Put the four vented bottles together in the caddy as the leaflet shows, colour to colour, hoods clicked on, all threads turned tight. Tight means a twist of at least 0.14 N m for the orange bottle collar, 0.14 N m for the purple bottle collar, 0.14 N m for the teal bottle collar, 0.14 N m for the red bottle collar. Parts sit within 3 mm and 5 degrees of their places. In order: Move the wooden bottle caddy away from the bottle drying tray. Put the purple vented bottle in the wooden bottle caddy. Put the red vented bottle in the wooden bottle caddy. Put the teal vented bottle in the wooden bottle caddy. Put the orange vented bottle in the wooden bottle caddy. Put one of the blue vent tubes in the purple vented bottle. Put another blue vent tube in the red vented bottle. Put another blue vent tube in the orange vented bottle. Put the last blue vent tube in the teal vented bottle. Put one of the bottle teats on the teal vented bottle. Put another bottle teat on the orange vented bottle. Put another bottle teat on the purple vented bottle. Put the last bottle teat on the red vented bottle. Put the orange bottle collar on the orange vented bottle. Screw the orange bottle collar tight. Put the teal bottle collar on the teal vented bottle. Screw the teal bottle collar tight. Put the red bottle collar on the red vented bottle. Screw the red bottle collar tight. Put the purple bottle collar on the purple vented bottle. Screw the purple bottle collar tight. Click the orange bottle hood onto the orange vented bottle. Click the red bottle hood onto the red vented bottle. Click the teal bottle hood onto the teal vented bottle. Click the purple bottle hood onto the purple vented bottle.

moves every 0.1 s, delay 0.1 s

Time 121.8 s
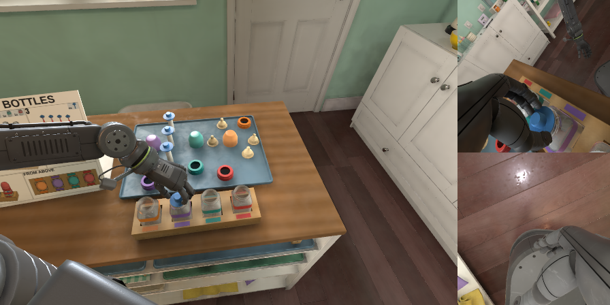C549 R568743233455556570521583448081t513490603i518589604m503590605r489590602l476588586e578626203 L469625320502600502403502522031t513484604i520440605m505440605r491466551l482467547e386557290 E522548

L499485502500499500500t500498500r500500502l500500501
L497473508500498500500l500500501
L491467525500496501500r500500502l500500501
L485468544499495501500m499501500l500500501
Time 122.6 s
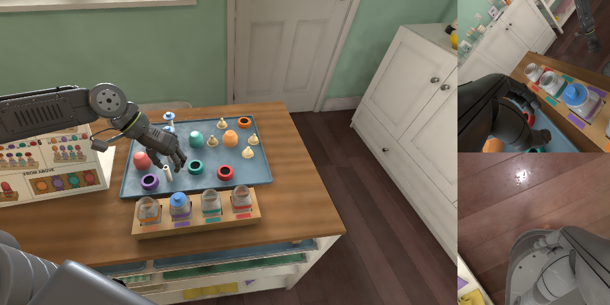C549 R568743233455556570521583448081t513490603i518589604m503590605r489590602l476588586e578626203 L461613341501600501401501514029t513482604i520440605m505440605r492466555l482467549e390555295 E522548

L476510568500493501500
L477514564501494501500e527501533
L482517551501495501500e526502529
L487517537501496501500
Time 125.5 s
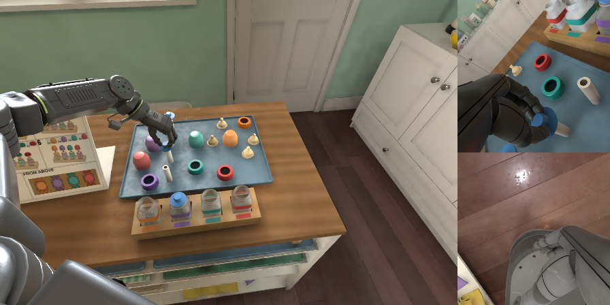C549 R568743233455556570521583448081t513490603i518589604m503590605r489590602l476588586e578626202 L451630371499600501400499505014t513475604i520448605m505449605r492466555l482467549e404560310 E522548

L500491499t500491498
L500476499r500500498l501500498
L501457499m500505498r500500498
L501440498t501491498r500500498l501500498e491481493
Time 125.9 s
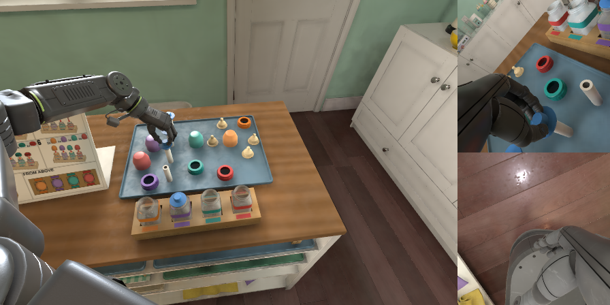C549 R568743233455556570521583448081t513490603i518589604m503590605r489590602l476588586e578626202 L451624371499600501400499505013t513474604i520448605m505449605r492466552l483467547e403558309 E522548

L506430494i499505499r500500498l500500498e492477492
L514428487t501489497i499506499m500506498r500500498
L528436477499500500500t501488496i499506498m500506497r500500498l500500498
L541448468r500499498l500499499
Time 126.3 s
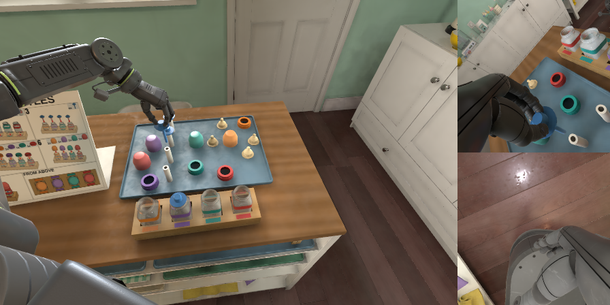C549 R568743233455556570521583448081t513490603i518589604m503590605r489590602l476588586e577626202 L455601368499600501400499504013t513474604i519448605m505449605r492466550l482467544e399552306 E522548

L552462460l500499499
L558475454
L561486451e504492503
L563495450m500506498r500499499l500499499e509491508
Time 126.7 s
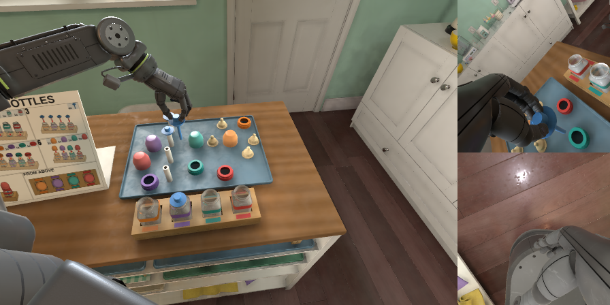C549 R568743233455556570521583448081t513490603i518589604m503590605r489590602l476588586e577626202 L473591354499600501400499504013t513474604i519448605m505449605r492465548l482466544e399549305 E522548

L563502450e513492512
L563508450e520491517
L562513450
L560517452
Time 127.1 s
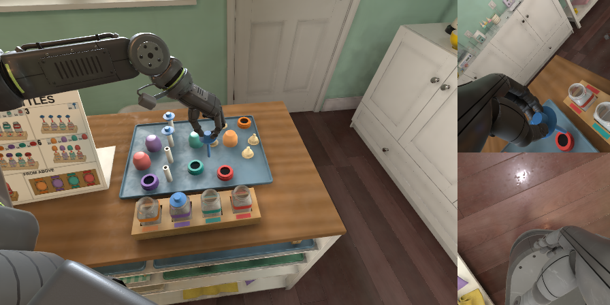C549 R568743233455556570521583448081t513490603i518589604m503590605r489590602l476588586e577626202 L494593338498600501400498504013t513474604i519448605m505449605r492465547l482465543e404546310 E522548

L552520458499500498500
L540522467
L526518477
L513511487
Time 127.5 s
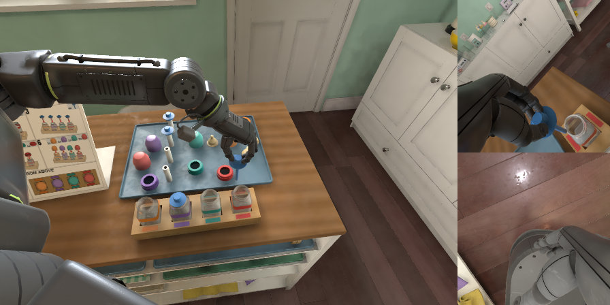C549 R568743233455556570521583448081t513490603i518589604m503590605r489590602l476588586e577626202 L508599327499600500400499504013t513474604i519448605m505449605r492465547l482465543e413545316 E522548

hold
L501502497
hold
hold
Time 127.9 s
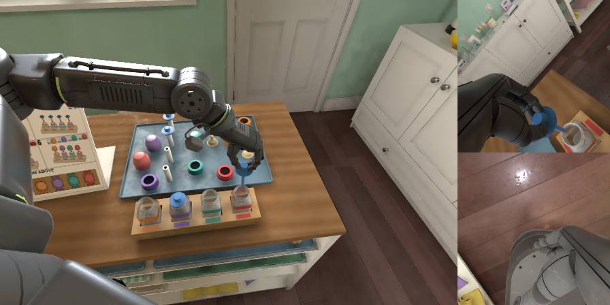C549 R568743233455556570521583448081t513490603i518589604m503590605r489590602l476588586e577626202 L510601325500600500400500504013t513474604i519448605m505449605r492465547l482465543e414545317 E522548

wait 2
L499506499501500500500
L499514499
L499523499501500500500
L499529499e504508503
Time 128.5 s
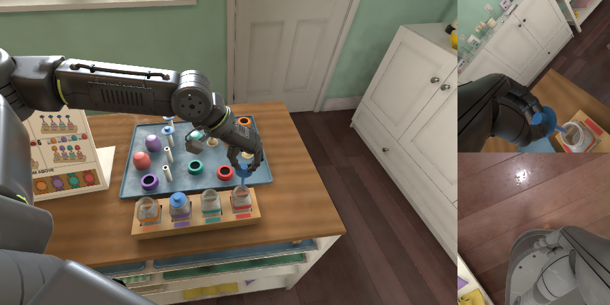C549 R568743233455556570521583448081t513490603i518589604m503590605r489590602l476588586e577626202 L509604325500600501400500504013t513474604i519448605m505449605r492465547l482465543e414547318 E522548

L499533499
L500535499
L500536499
L500534499
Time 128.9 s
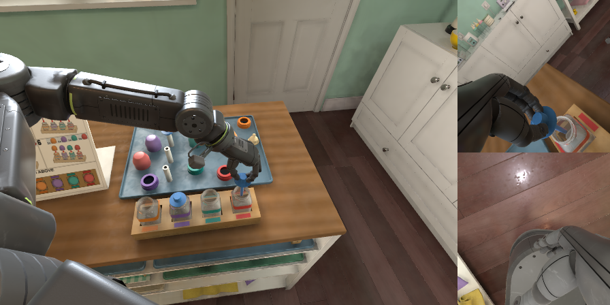C549 R568743233455556570521583448081t513490603i518589604m503590605r489590602l476588586e578626202 L509615325500600501400500504013t513474604i519448605m505449605r492465547l482465543e416551319 E522548

L499528499
L499520499
L500511499
hold
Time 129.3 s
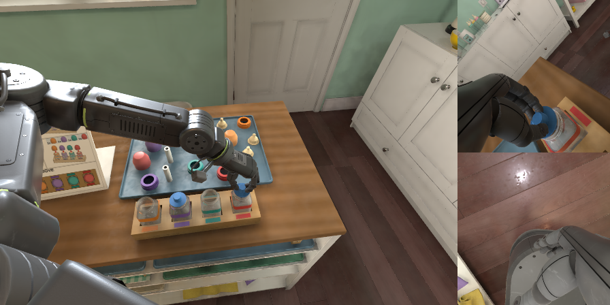C549 R568743233455556570521583448081t513490603i518589604m503590605r489590602l476588586e578626202 L509624325500600501400500504013t513474604i519448605m505449605r492465547l482465543e417554320 E522548

hold
L499500499
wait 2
Lt500494498i500503499m500503498
Lt500501500i500501500m500501500
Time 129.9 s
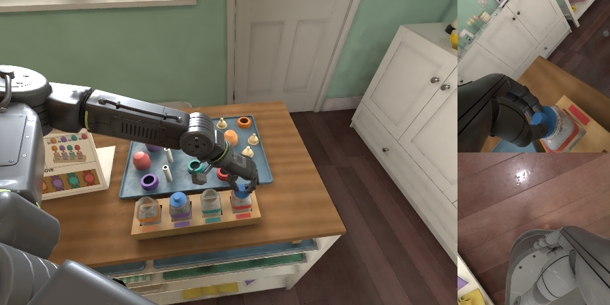C549 R568743233455556570521583448081t513490603i518589604m503590605r489590602l476588586e577626202 L509625325500600501400500504013t513474604i519448605m505449605r492465547l482465543e417555320 E522548

Li500499500m500499500
Lt500501500i500498500m500498500
Lt500502500i500497500m500497500
Lt500503500i500497500m500497500
Lt500506500i500494500m500493500r500501502l500501503
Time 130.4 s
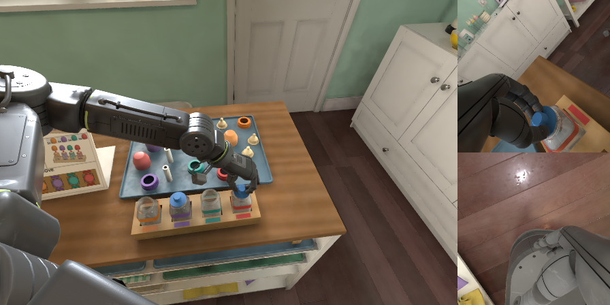C549 R568743233455556570521583448081t513490603i518589604m503590605r489590602l476588586e578626202 L509625325500600501400500504018t513477604i520446605m505446605r492465547l482465543e417555320 E522548

Lt500507500r500501505
Lt500506500l500502505
Lt500501500
L500499500r500500502l500500502
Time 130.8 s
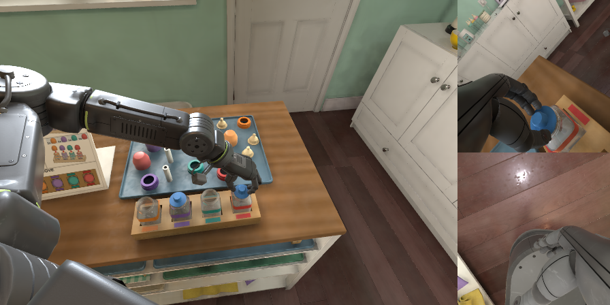C549 R568743233455556570521583448081t513490603i518589604m503590605r489590602l476588586e578626202 L509625325500600501400500504030t513483604i520440605m505440605r492466552l482467547e417555320 E522548

Lt500498500l501500501
L498491501501499500500r500500502l501500501
L495477504500498500500
L484467515500496500500r500500502l500500502e482486489
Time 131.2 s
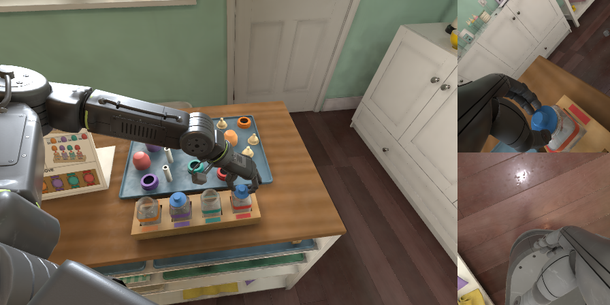C549 R568743233455556570521583448081t513490603i518589604m503590605r489590602l476588586e577626202 L509623326500600501400500504029t513482604i520440605m505440605r492466554l482467549e416554319 E522548

L469465531500494500500e474487483
L456471545500493500500l500500501e470493479
L448479554500492500500e470499478
L444487557500492500500e477503482
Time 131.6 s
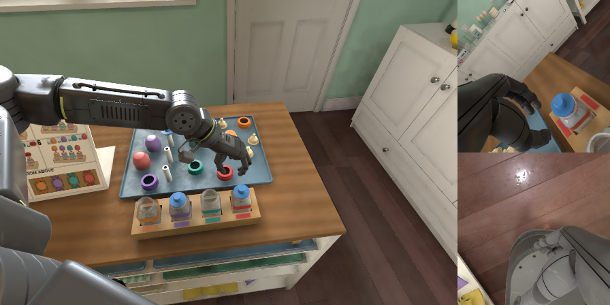C549 R568743233455556570521583448081t513490603i518589604m503590605r489590602l476588586e577626202 L499613337500600501400500497029t513482604i520440605m505440605r492466555l482467550e407551313 E522548

L443494558500491500500e482504485
L442499559500491500500
L442502559500491500500
L442505559500491501500
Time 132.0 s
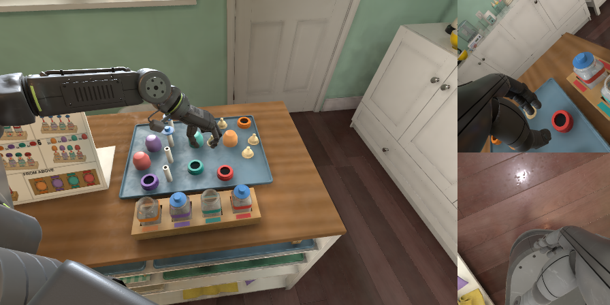C549 R568743233455556570521583448081t513490603i518589604m503590605r489590602l476588586e578626202 L480611357501600501401501487029t513482604i520440605m505440605r492466555l482467550e402552309 E522548

L443508559500491501500
L444511558501491501500e512506511
L445514557501492501500e519508515
L451517550501492501500e522510517
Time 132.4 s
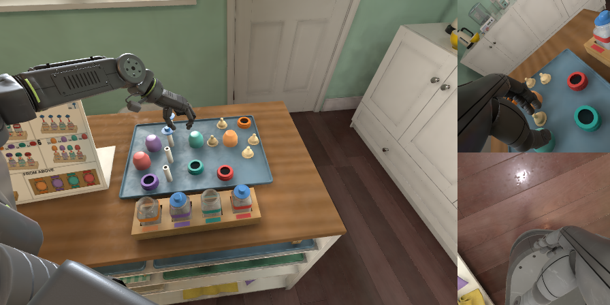C549 R568743233455556570521583448081t513490603i518589604m503590605r489590602l476588586e577626202 L461614377501600500403501477029t513482604i520440605m505440605r492466555l482467550e405555311 E522548

L462519538501494501500
L475516524501495501500
L488510512
hold
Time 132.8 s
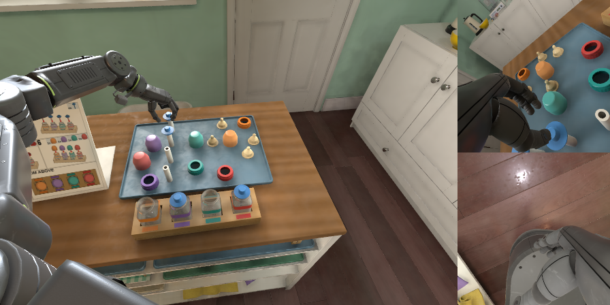C549 R568743233455556570521583448081t513490603i518589604m503590605r489590602l476588586e578626202 L449619389501600500404501471029t513482604i520440605m505440605r492466555l482467550e411559315 E522548

hold
hold
hold
L500499499
L500501499
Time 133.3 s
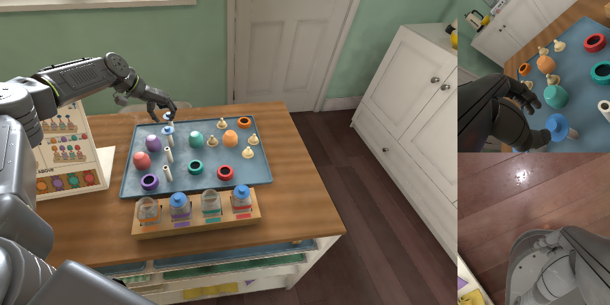C549 R568743233455556570521583448081t513490603i518589604m503590605r489590602l476588586e578626202 L449620390500600500405500470029t513482604i520440605m505440605r492466555l482467550e411559316 E522548

L501510499
L501521499
L501526500
L500525499
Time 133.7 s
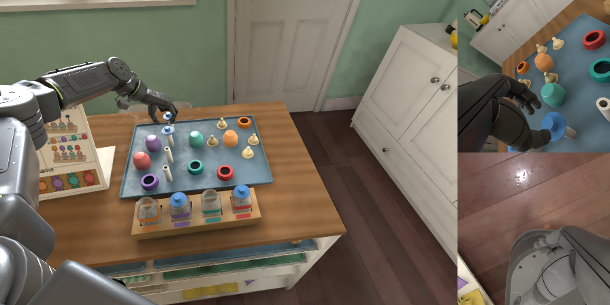C549 R568743233455556570521583448081t513490603i518589604m503590605r489590602l476588586e578626202 L449626391500600500405500470029t513482604i520440605m505440605r492466555l482467550e413562316 E522548

L501516499500500500500
hold
hold
L500500499
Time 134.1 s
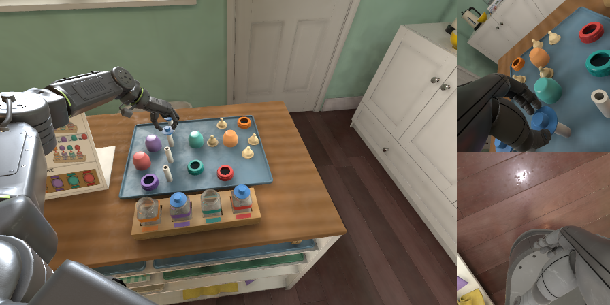C549 R568743233455556570521583448081t513490603i518589604m503590605r489590602l476588586e578626202 L449630391500600500405500470029t513482604i520440605m505440605r492466555l482467550e414564317 E522548

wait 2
Lt500496500i500504500m500505500
hold
Li500504500m500505500
Lt500497500i500504500m500505500
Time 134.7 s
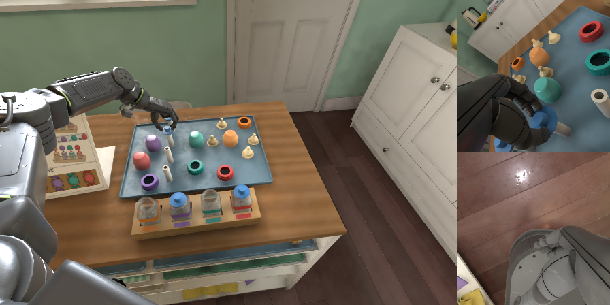C549 R568743233455556570521583448081t513490603i518589604m503590605r489590602l476588586e578626202 L449630391500600500405500470021t513478604i520444605m505445605r492466555l482467550e414564317 E522548

Lt499497500i500504500m500505500
Lt499497500i500504500m500505500
Lt500497500i500504500m500505500
Lt500501500i500505500m500500499
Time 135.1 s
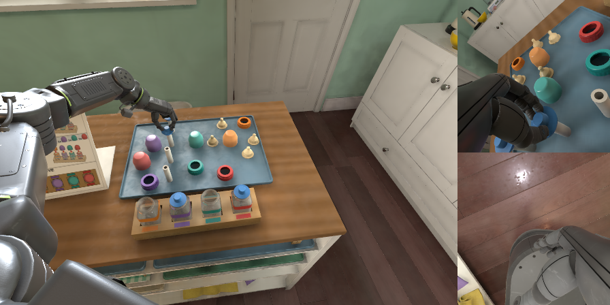C549 R568743233455556570521583448081t513490603i518589604m503590605r489590602l476588586e578626202 L449630391500600500405500470015t512476604i520448605m505449606r492466555l482467550e414564317 E522548

Lt500498500i500501500m500501499
Lt501492498i499502499m500503498r500500499l500500499
Lt501486496i499503498m500506498r500500497l500500498
Lt501490497m500505498l501500498
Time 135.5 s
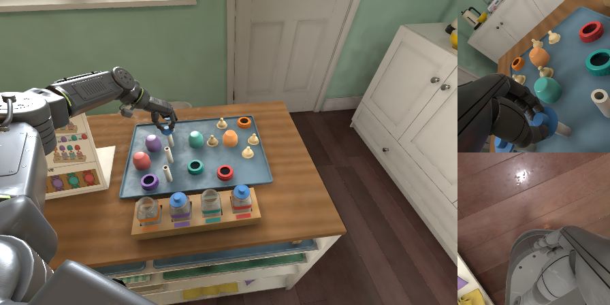C549 R568743233455556570521583448081t513490603i518589604m503590605r489590602l476588586e578626202 L449630391500600500405500470014t513475604i520448605m505450605r492466554l482467549e414564317 E522548

L500490499i499505499l501500498
L500474499i499505499m499505498r500500498l501500498
L500453497500501500500r500500498l500500498e490477497
L501435495500502500500t500491498m500506498r500500498l500500498e488470494
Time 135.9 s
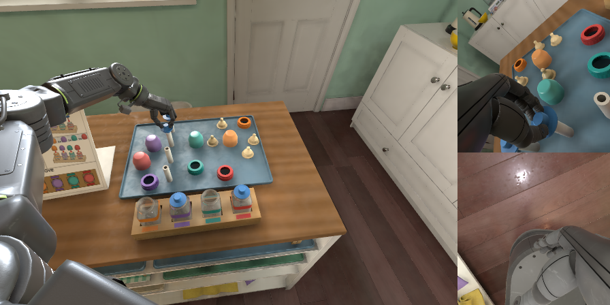C549 R568743233455556570521583448081t513490603i518589604m503590605r489590602l476588586e578626202 L449623390500600500405500470013t513475604i520448605m505450605r492466552l483467547e412561316 E522548

L501431482500505500500t500490497i499505498r500500498l500500498e480470487
L501438461499510500500t501488497i499506498m500506498r499500498e468476475
L500452441499513500500t501487496r499500498l500499498e459485464
L500466426499515500500r500499498e455494456
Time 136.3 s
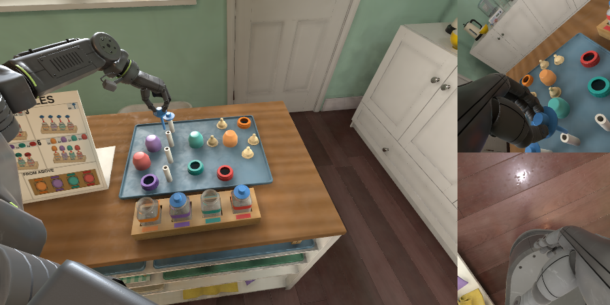C549 R568743233455556570521583448081t513490603i518589604m503590605r489590602l476588586e577626202 L449603381500600501402500479013t513475604i520449605m505451605r492466549l482467545e402552308 E522548

L500477419499516500500m500507497
L501485416499517500500i499506498r500499499l500499499
L501491415499517500500
L501495414499517500500
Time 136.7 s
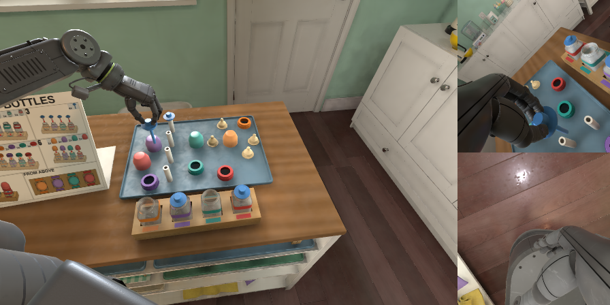C549 R568743233455556570521583448081t513490603i518589604m503590605r489590602l476588586e577626203 L449597354499600501400499497013t513475604i520449605m506450605r492465548l482465543e388553292 E522548

L501499415498516499500
L501503416498516500500m499507497r500499499e479515448
L501508425498514500500
L501512441498512500500
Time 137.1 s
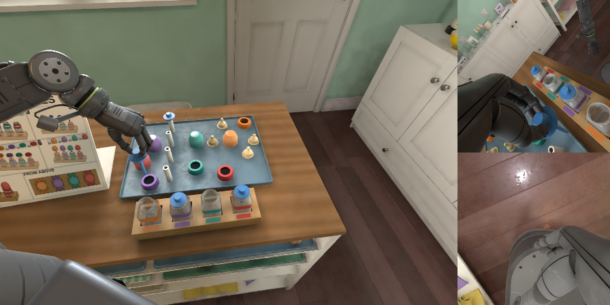C549 R568743234455556570521583448081t513490603i518589604m503590605r489590602l476588586e578626203 L449597327499600501401499514013t513475604i520449605m505451605r492464547l482465543e380558275 E522548

L501512460498509499500
L500508479
L500504491
hold
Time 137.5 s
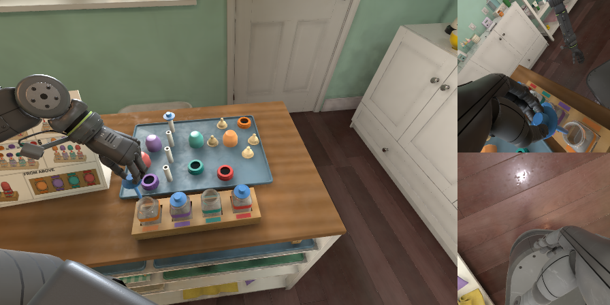C549 R568743234455556570521583448081t513490603i518589604m503590605r489590602l476588586e578626203 L448600317500600500402500522013t513475604i520449605m505451605r492464547l482465543e379559269 E522548

hold
hold
L501506499502500499500
L501514499503500498500
L501523499
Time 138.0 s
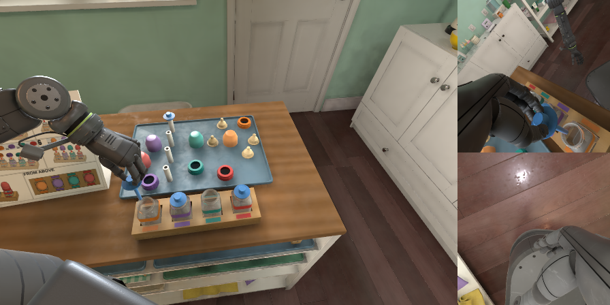C549 R568743234455556570521583448081t513490603i518589604m503590605r489590602l476588586e578626203 L449602317501600501402501522013t513475604i520449605m505451605r492464547l482465543e378559269 E522548

L500530499
L500534500501500499500
L500535499
L500535499
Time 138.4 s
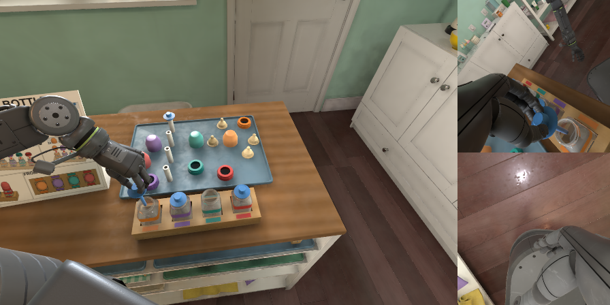C549 R568743234455556570521583448081t513490603i518589604m503590605r489590602l476588586e578626203 L449612317503600502402502522013t513475604i520449605m505451605r492464547l482465543e379559269 E522548

L500533499e502502506
L500527499e502503506
L500520500
L500512499t500488497
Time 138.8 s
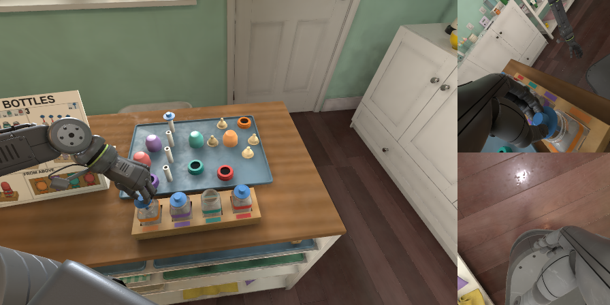C549 R568743234455556570521583448081t513490603i518589604m503590605r489590602l476588586e577626203 L449623317503600502403502522013t513475604i520449605m505451605r492464547l482465543e379560271 E522548

hold
hold
hold
L501499499t500491498i500504499m500505498
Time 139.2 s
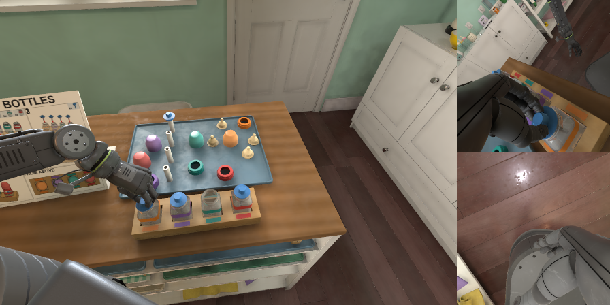C549 R568743234455556570521583448081t513490603i518589604m503590605r489590602l476588586e577626203 L448625317503600503402502522013t512475604i520449605m505451605r492464547l482465543e379560271 E522548

Lt500497499i500501499m500502499
Lt500501500i500499500m500499500
L500496501500499500500t500501500i500498500m500499500
L500486507500495500500t500502500i500498500m500498500
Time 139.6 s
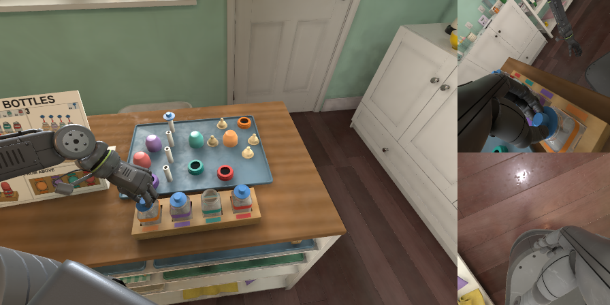C549 R568743234455556570521583448081t513490603i518589604m503590605r489590602l476588586e577626203 L449625317503600502402502522016t512477604i520448605m505449605r492464547l482465543e379560271 E522548

L500475518500489500500t500502500i500497500m500498500
L499471539500480500500t500505500i500494500m500493500r500501501l500500501
L498474559500473501500i500494500m500492500r500502503l500501503
L498481574499468501500t500503500m500493500r500501505
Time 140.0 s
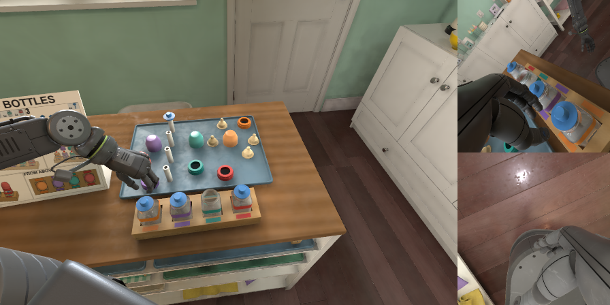C549 R568743234455556570521583448081t513490603i518589604m503590605r489590602l476588586e577626203 L448617329502600503400502503026t512481604i520442605m505443605r492465548l482466544e380559274 E522548

L498487581499466500500t500501500r500501503l501501504
L499492583500465500500r500500502l500500503
L498496583500464500500r500500502
L498498583501464501500
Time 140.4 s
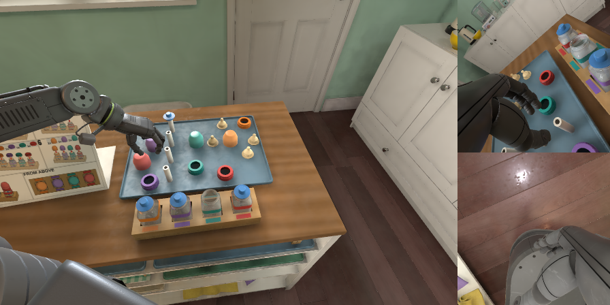C549 R568743233455556570521583448081t513490603i518589604m503590605r489590602l476588586e577626203 L448613356501600501407501464029t512482604i520440605m505440605r492466552l482466548e386556288 E522548

L498500583501464501500r500500502l500500501e531492547
Re501500500 L498503583501465501500r500500502e536491548
L498504583501465500500r500500502l501501502e542492549
L498507582501465500500e549496548
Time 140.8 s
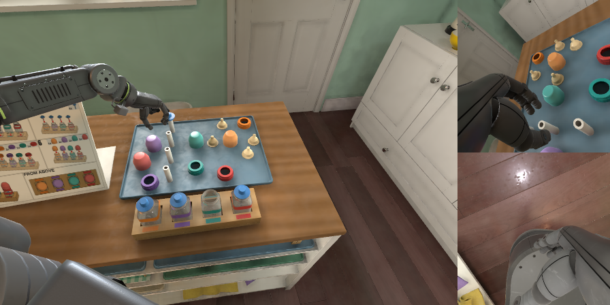C549 R568743233455556570521583448081t513490603i518589604m503590605r489590602l476588586e577626203 L447615384500600499429500430029t512482604i520440605m505440605r492466554l482467549e398553304 E522548

L498509577501466501500e555501546
L498513563502471501500e552506539
L499514547502478501500
L499511528502486501500
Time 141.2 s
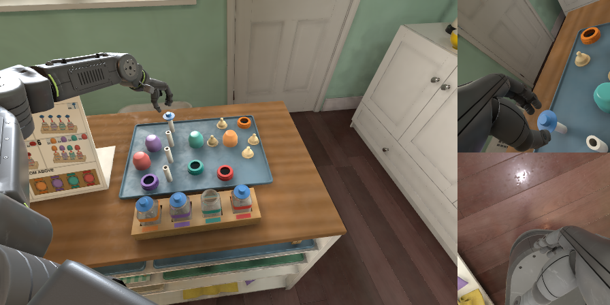C549 R568743233455556570521583448081t513490603i518589604m503590605r489590602l476588586e578626202 L447618406501600499456499410029t512482604i520440605m505440605r492466555l482467550e414554318 E522548

hold
hold
hold
hold
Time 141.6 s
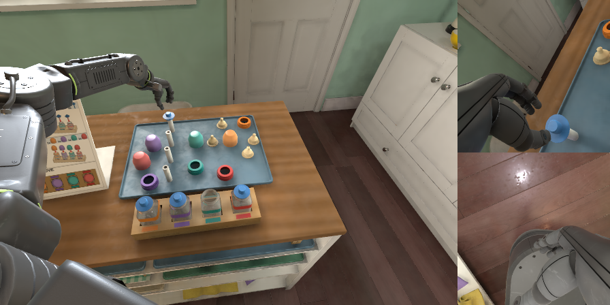C549 R568743233455556570521583448081t513490603i518589604m503590605r489590602l476588586e578626202 L446620410500600500462500408029t512482604i520440605m505440605r492466555l482467550e418555320 E522548

hold
L500510498
L500521498
L500527498501500501500
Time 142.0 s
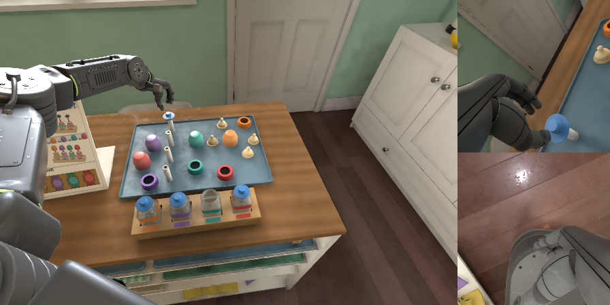C549 R568743233455556570521583448081t513490603i518589604m503590605r489590602l476588586e578626202 L446623410500600500462500408029t512482604i520440605m505440605r492466555l482467550e419557320 E522548

L501525499
L501517499
hold
hold
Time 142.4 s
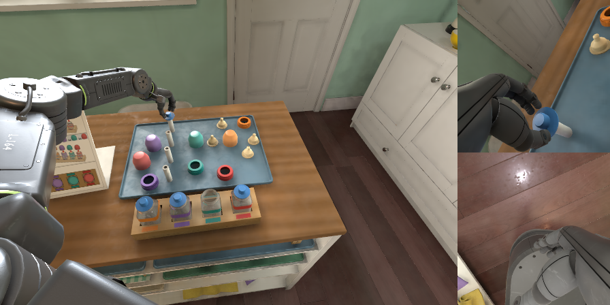C549 R568743233455556570521583448081t513490603i518589604m503590605r489590602l476588586e578626202 L446630410499600501462500408029t512482604i520440605m505440605r492466555l482467550e420561320 E522548

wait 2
Lt500495500i500504500m500505500
hold
Lt500495500i500504500m500505500
Lt500496500i500504500m500506500
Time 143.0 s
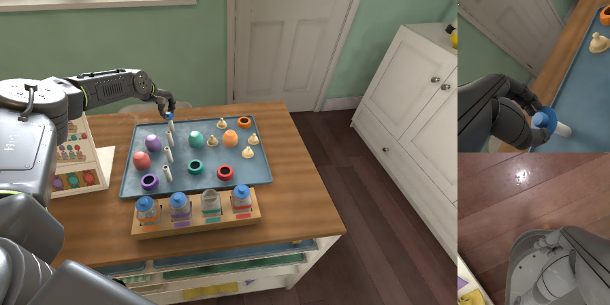C549 R568743233455556570521583448081t513490603i518589604m503590605r489590602l476588586e578626202 L446630410499600501462500408022t512478604i520444605m505444605r492466555l482467550e420561320 E522548

Lt500496500i500504500m500505500
Lt500496500i500504500m500506500
Lt500501500i500504500m500501499
Lt500497499i500501500m500502499
